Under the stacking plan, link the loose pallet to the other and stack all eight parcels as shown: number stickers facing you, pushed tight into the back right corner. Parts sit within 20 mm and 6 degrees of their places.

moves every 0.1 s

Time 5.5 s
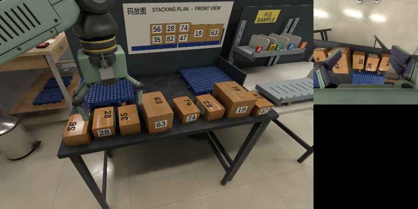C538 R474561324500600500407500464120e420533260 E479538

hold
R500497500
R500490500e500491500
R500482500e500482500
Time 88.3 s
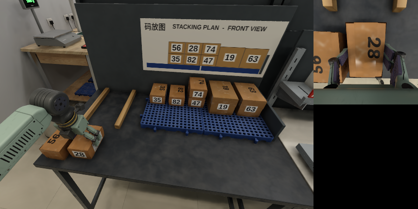C538 R429622350503597525599500487088e410581248 E499538

R500500500500500500493
hold
hold
hold
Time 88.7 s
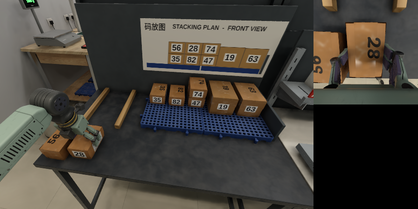C538 R429622351503597525599500487082e410581248 E499538

R500500500500500500497
hold
hold
hold
R500487500
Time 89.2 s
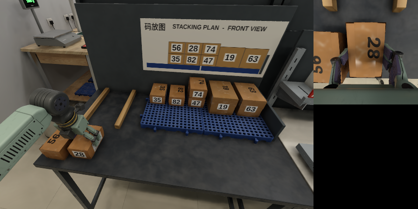C538 R429622350503597525599500487082e410581248 E499538

R502473501
R507459506
R515456511
R528461520
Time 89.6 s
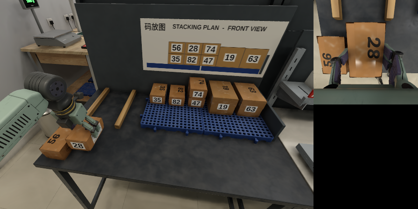C538 R431608353503597525599500487082e411573252 E499538

R539469527e507480540
R548480534
R551488537
R554492539
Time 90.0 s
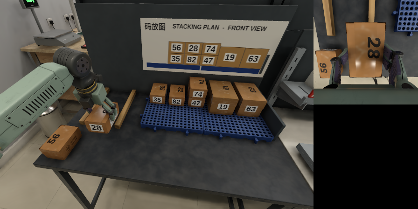C538 R449598366503597525599500487082e415565270 E499538

R553493538
R554492538501501500500
R555492539
R554492539
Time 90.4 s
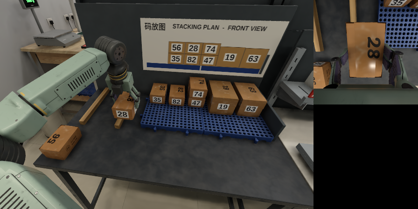C538 R471595381503597525599500486082e425559291 E499538

R553492538
R554492539
R555492539
R554492539
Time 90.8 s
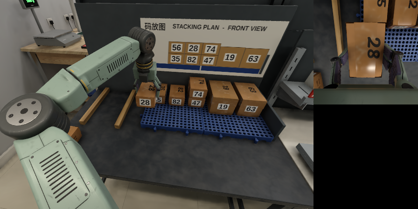C538 R493592397503597525599500486082e441555310 E499538

R552492538
R554492539
R552494538
R549498536
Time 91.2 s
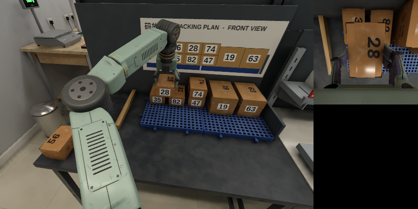C538 R515589413503597525599500486082e464553325 E499538

R543504532
R530513523
R516517513
R504513506
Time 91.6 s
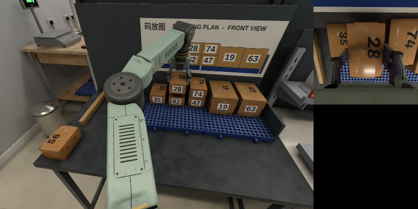C538 R529593422503597525599500486082e481555332 E499538

R500505502
hold
hold
R500506506
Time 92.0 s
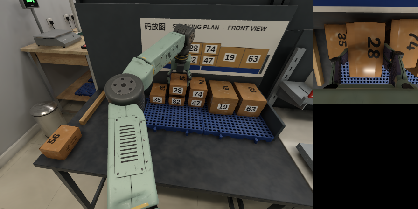C538 R529595423503597526599501486082e481556332 E499538

R501512510
R502515511
R501512508500500500506
R500506503
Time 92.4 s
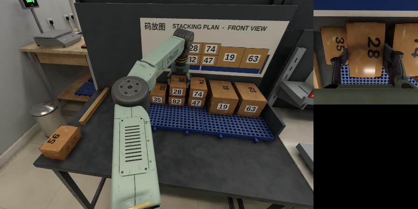C538 R529599426503597525599500486082e485559333 E499538

R500502501
hold
hold
hold
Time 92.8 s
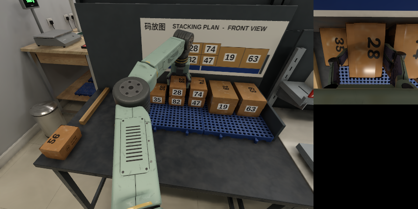C538 R529600427503597525599500486088e485559334 E499538

R500486498
R499472496
R499458494
R499455494
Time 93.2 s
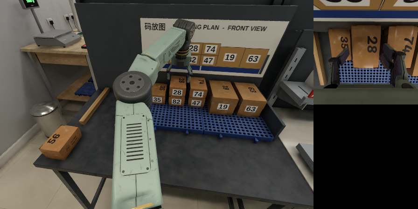C538 R529588425503597526599500486088e486555333 E499538

R499452494
R498452493
R492454489499500500500
R484460485498500500500
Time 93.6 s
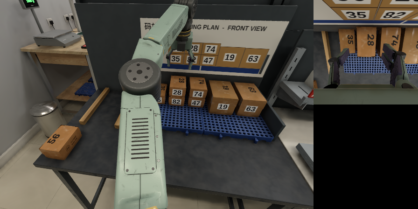C538 R527569422504597525599500486088e492546330 E499538

R468473479496500500500
R456490474495500501500
R447508471494500501500
R442519469493500501500
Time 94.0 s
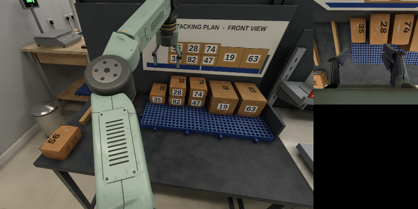C538 R509566411502598519599500486088e476542325 E499538

R441524469492500501500e442514483
R440525468492500501500
R441525468492501501500
R440525468492500501504
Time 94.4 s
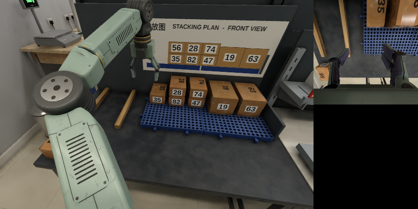C538 R485576398501600509599500485088e453547316 E499538

R441524469492500501500
R441524469492500501500
R441524468492500501500
R441524468492500501500e471502470
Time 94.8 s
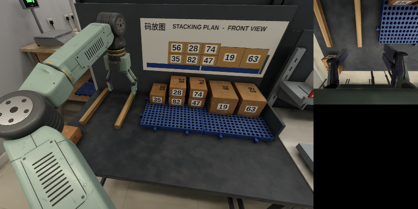C538 R464584387500600500599500485092e438552305 E499538

R441524468492500501500e475499470
R442522469492500501500e478503472
R442523469492501501500e481504474
R441523469493500502500e484498474
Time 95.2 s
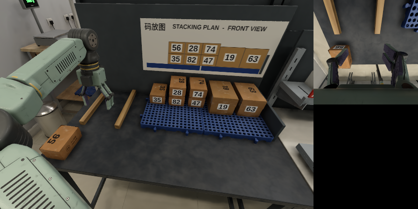C538 R437595372499599488599499484092e428553293 E499538

R442522469493500502500
R442521469493500501503
R443522470493500501500
R448521472494500502500
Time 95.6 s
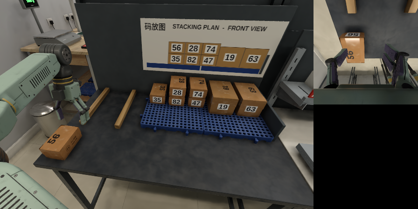C538 R417603361498598480599499485095e423555284 E499538

R459516478495500502500e495501490
R471511485496500501500e500493494
R485505493
hold
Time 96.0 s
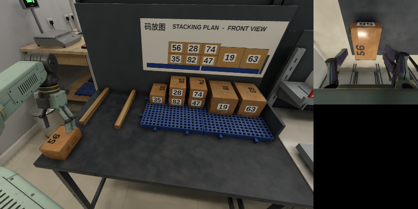C538 R403608354496597474599500485095e421554281 E499538

hold
R501500500
hold
hold
hold
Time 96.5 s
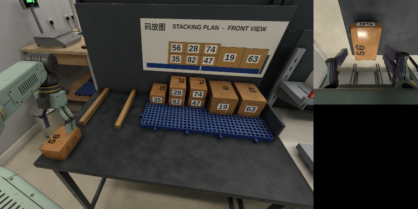C538 R404608354496597475599500485095e421554281 E499538

R500510499
R499521498
R499529498
R499528499
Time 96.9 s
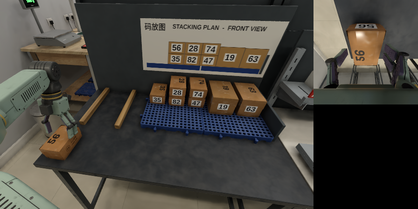C538 R403617354496597474599500485095e420557280 E499538

R500526499
R500523500
R501514500
hold
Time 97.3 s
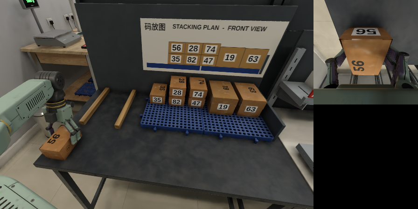C538 R404624353496597474599500485095e419562280 E499538

hold
R500499500500500500486
hold
hold
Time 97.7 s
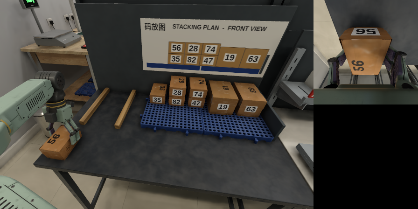C538 R404624353496597474599500485086e419561280 E499538

hold
hold
R500500500500500500497
hold
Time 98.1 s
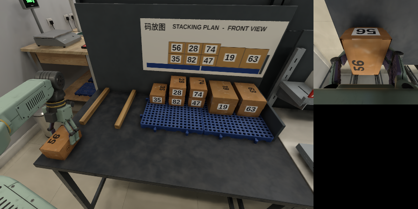C538 R404624353496597474599500485082e419561280 E499538

hold
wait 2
R502488502500502500500
R506475505500506500500
R517465513500515500500
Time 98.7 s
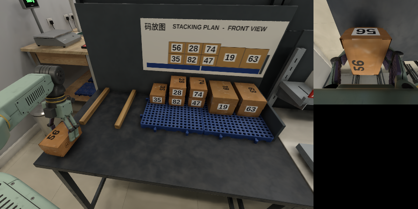C538 R405618355495597475598500479082e420559280 E499538

R528466520500525500500
R538473527500534500500
R542482530500539500500
R543488530500540500500
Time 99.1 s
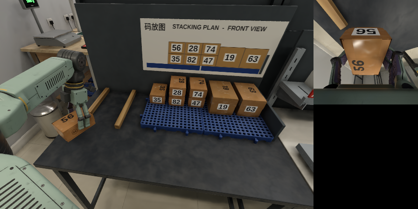C538 R420608366484597480577500436082e424553287 E499538

R543490531500540500500
R543490531500539500500
R544490532500539500500
R544490532500540500500
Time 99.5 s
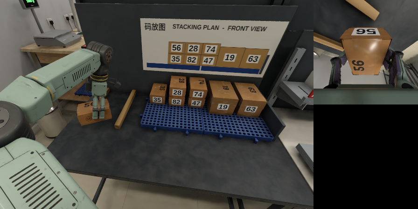C538 R438604379475597492531500405082e430551295 E499538

R543490531500539500500
R544490531500540500500
R545490531500540500500
R544490531500539500500
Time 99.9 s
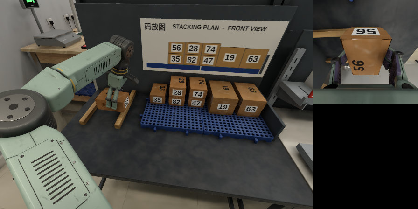C538 R456600391475597506475499403082e437550303 E499538

R543490531500539500500
R544491531501540500500
R543491530501539500500
R544490531500540500500
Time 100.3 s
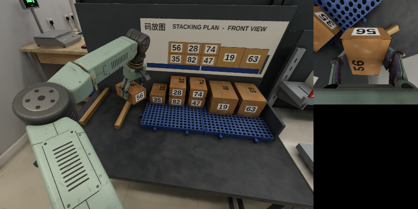C538 R474596404482597519427500431082e445551312 E499538

R545490531500540500500
R545490531500540500500
R544491530501540499500
R543496530501539499500
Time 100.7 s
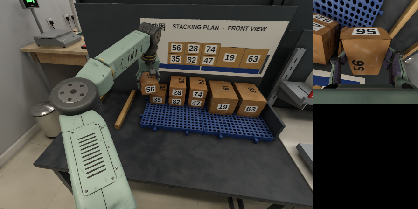C538 R492593417495597525402500481082e456553321 E499538

R540502528501536500500
R530510520501526500500
R516515510501514500500
R505512504501506500500
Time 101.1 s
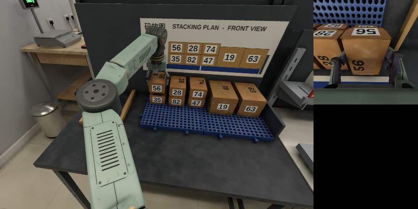C538 R503597424504597526401500513082e466558327 E499538

R501504502500502500500
hold
hold
R501507505
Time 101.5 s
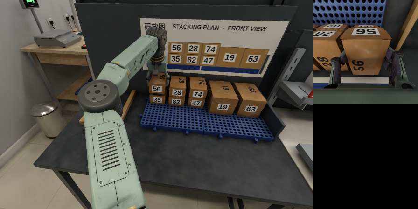C538 R503598424504597525401500514082e466558328 E499538

R501513509
R502515510
R500511508501500500506
R501505504
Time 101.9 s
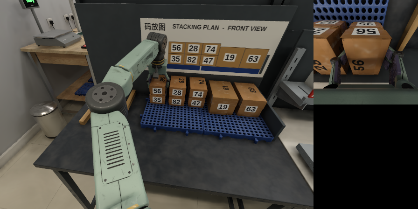C538 R503603428504597526401500514084e469561330 E499538

R500502501
hold
hold
hold
R500486498
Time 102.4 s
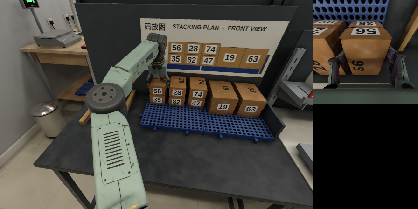C538 R503603428504596526401500514088e469561330 E499538

R500471496
R500458494
R499455493500499500500
R497455493499496499500
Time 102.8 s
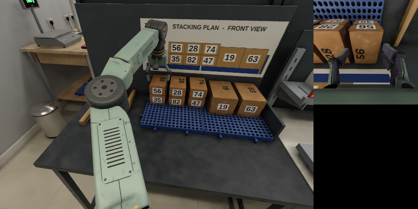C538 R503591427504596526401500514088e471554329 E499538

R496458492498490497491
R493470492498480492500
R490483491497470488483
R487494492496464486500
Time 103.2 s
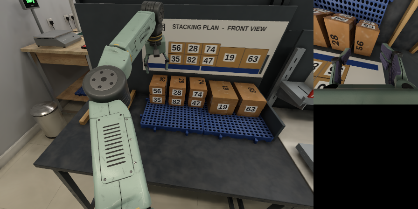C538 R500576423507597525401511487076e472548327 E499538

R488498492496463486487
R488500492496462485500
R487500493495462485488
R487500494495462485500
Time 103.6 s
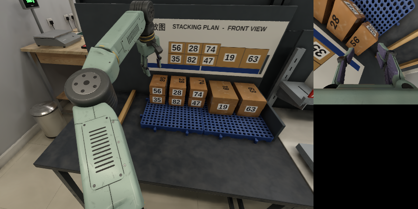C538 R495575420514596525426527439060e464549323 E499538

R488501495494461485488
R488503497493461484500
R489503499492461484489
R489504500492462484500
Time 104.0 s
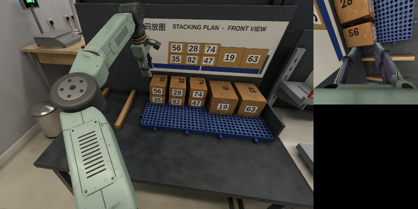C538 R490576418521594525476530408045e458550321 E499538

R490504501491463485489
R489506502491463485500
R489507504490462484489
R490510505490463484500
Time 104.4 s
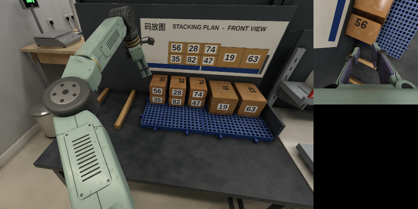C538 R487578419527593526525520405033e454552319 E499538

R491514506489463484488
R493524509489463485500
R494534512489464485490
R499546514490469486500
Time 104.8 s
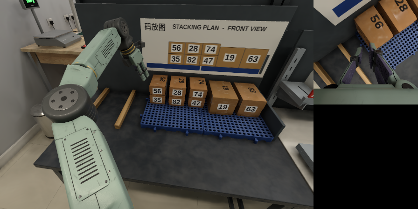C538 R483585422533590528572496430017e451558319 E499538

R502552516492475488494
R504556517492479490500
R506553516493482492490
R511544512494485493500
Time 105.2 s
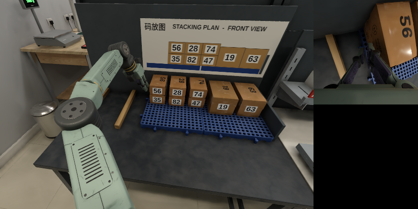C538 R484606428538588529588475461007e452569322 E499538

R515532507497489495500
R518517502499494498500
R518507499
R517500498500500500500
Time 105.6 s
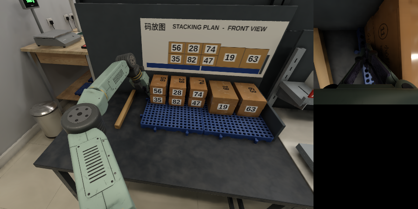C538 R491618431538587530591469474000e452574323 E499538

R517499498
R517499497
R517499497
R516500497
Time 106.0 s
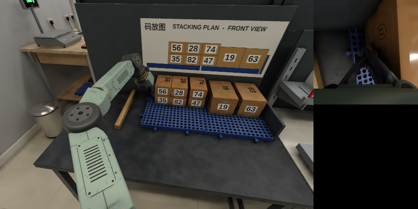C538 R497618430539587530591469474000e453573324 E499538

R516500498
R516501498
R517500498
R517500498
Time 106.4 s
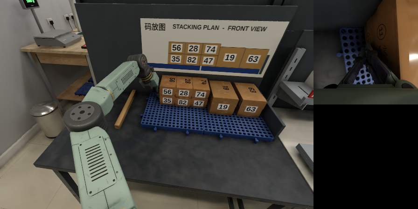C538 R504618429539587530591469474000e454573324 E499538

R516500498
R517501497
R517501497
R517500497
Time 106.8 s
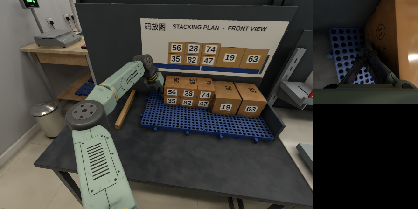C538 R510618428538587530591469474000e455572325 E499538

R515500498
R511500499
hold
hold
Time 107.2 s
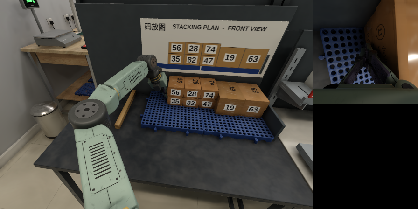C538 R514618428538587530591469474000e456572326 E499538

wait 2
R502501499
R504501499
R505501499
R506500499
R506500499
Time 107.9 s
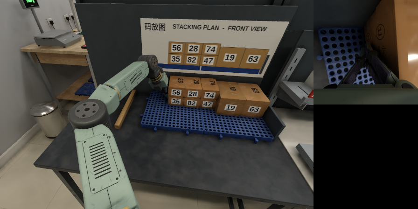C538 R515618427538587530591469474000e456572326 E499538

R506500499
R506500500
R506500500
hold
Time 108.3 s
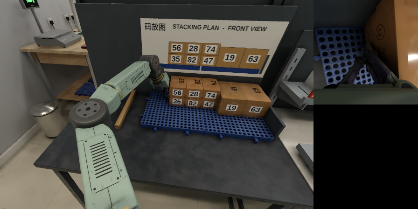C538 R516618427538587530591469474000e457572326 E499538

hold
R493497498
R483491495500500499511
R476481488
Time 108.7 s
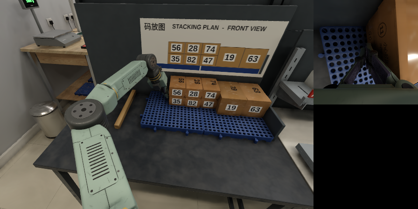C538 R512616426539587530591468474002e455571325 E499538

R476473480500500500523
R478468474
R480467473500500501522
R483469473500500502500
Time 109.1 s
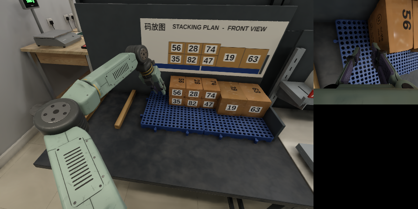C538 R504603415538587531592469474035e445565316 E499538

R486471473501500503516
R488473474501500505500
R489475475502500507520
R491476476502500508500
